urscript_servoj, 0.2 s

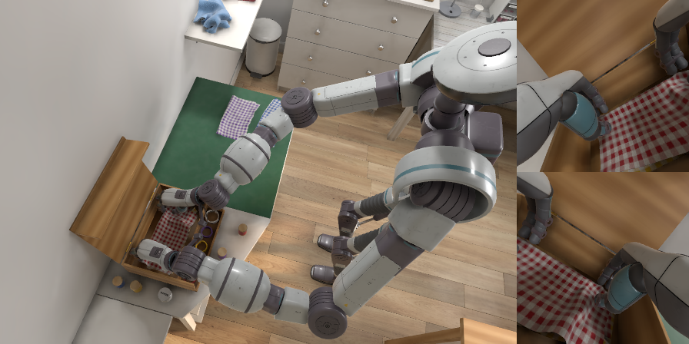R joints 78 -5 -90 60 8 -62 85, 817 291 39, 29 4 -96, 96 5 29, 20, tips 21 38 153, 30 78 155, 6 78 155. L joints 35 39 -10 83 35 -42 6, 810 479 44, 30 0 -96, -96 -1 -30, 21, tips 21 -38 154, 30 -78 154, 5 -79 155. Torso joints 521. Base. Camera 440 741 1328, 7 -49 -87, -95 -29 9
servoj([1.3636, -0.0922, -1.5669, 1.0530, 0.1480, -1.0877, 1.4878]) # right
rq_move(212) # right
set_thumb([0.021, 0.038, 0.153]) # right
set_index([0.030, 0.078, 0.155]) # right
set_middle([0.006, 0.078, 0.155]) # right
servoj([0.6112, 0.6736, -0.1786, 1.4524, 0.6166, -0.7372, 0.1064]) # left
rq_move(211) # left
set_thumb([0.021, -0.038, 0.154]) # left
set_index([0.030, -0.078, 0.154]) # left
set_middle([0.005, -0.079, 0.155]) # left
set_torso([0.521])
set_base([0.000, 0.000, 0.0000])

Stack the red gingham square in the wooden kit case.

servoj([1.3660, -0.0902, -1.5645, 1.0594, 0.1500, -1.0925, 1.4853]) # right
rq_move(211) # right
servoj([0.6120, 0.6756, -0.1775, 1.4576, 0.6165, -0.7427, 0.1087]) # left
rq_move(212) # left
set_index([0.030, -0.077, 0.154]) # left
